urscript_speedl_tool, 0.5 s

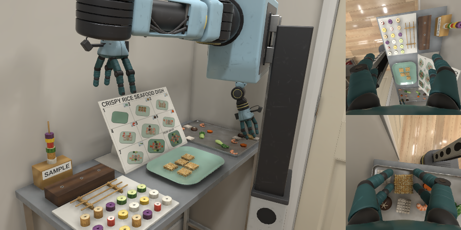R 420 510 1346, 36 91 -21, -51 0 -86, 39, tips 19 -28 131, 19 28 131, -19 30 131, -19 -30 132. L -161 170 797, 0 100 0, -70 0 71, 112, tips 19 66 131, 19 -66 131, -19 -66 131, -19 66 131. Base. Camera 560, 1 30 95, 100 -4 0

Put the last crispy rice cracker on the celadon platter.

speedl(in_tool([-0.009, 0.067, -0.023, -0.11, 0.00, 0.24]), a=5) # right
rq_move(164) # right
set_thumb([0.000, 0.000, 0.000]) # right
set_index([0.000, 0.000, 0.000]) # right
set_middle([0.000, -0.006, -0.003]) # right
set_ring([0.000, 0.003, -0.002]) # right
speedl(in_tool([0.000, 0.000, 0.000, 0.00, 0.00, 0.00]), a=5) # left
rq_move(0) # left
set_thumb([0.000, 0.000, 0.000]) # left
set_index([0.000, 0.000, 0.000]) # left
set_middle([0.000, 0.000, 0.000]) # left
set_ring([0.000, 0.000, 0.000]) # left
set_base([0.000, 0.000, 0.000])
